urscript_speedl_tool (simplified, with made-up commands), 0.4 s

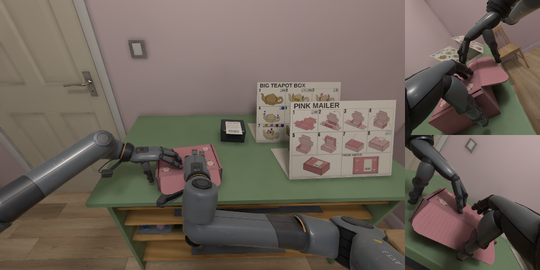R -35 433 396, -4 88 47, -6 -47 88, 96, tips 17 -13 122, 29 106 123, 6 107 125, -18 107 121. L -135 455 424, 40 91 5, -88 40 -25, 96, tips 16 13 122, 29 -106 123, 6 -107 124, -18 -107 121. Base. Camera 1320, 0 57 82, 100 0 0

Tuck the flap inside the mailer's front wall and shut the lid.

right: speedl(in_tool([-0.006, -0.040, 0.026, 0.08, 0.03, -0.06]), a=5)
right: rq_move(0)
right: set_thumb([0.000, 0.000, 0.000])
right: set_index([0.000, 0.000, 0.000])
right: set_middle([0.000, 0.000, 0.000])
right: set_ring([0.000, 0.000, 0.000])
left: speedl(in_tool([-0.001, -0.001, 0.000, 0.00, 0.00, 0.00]), a=5)
left: rq_move(20)
left: set_thumb([0.000, 0.000, 0.000])
left: set_index([0.000, 0.000, 0.000])
left: set_middle([0.000, 0.000, 0.000])
left: set_ring([0.000, 0.000, 0.000])
set_base([0.000, 0.000, 0.000])
